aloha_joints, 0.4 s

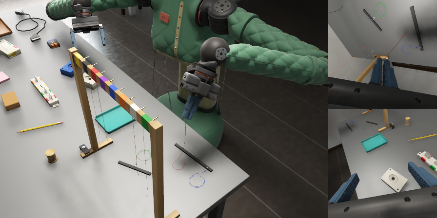R joints 61 57 -45 141 -105 63 20, 586 -102 956, 45 68 -58, 85 -53 4, 110. L joints 71 82 -51 120 -106 79 -96, 705 511 987, 62 1 -79, -58 69 -44, 5. Torso joints 451. Camera 1305 927 1658, -57 -48 -66, -64 77 -1
[1.236, 1.424, -0.881, 2.096, -1.852, 1.375, -1.678, 0.05, 1.061, 0.993, -0.784, 2.455, -1.839, 1.103, 0.352, 1.00, 0.451]

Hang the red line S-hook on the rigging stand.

[1.324, 1.396, -0.862, 2.083, -1.857, 1.442, -1.381, 0.05, 1.060, 0.994, -0.784, 2.455, -1.840, 1.102, 0.352, 1.00, 0.451]
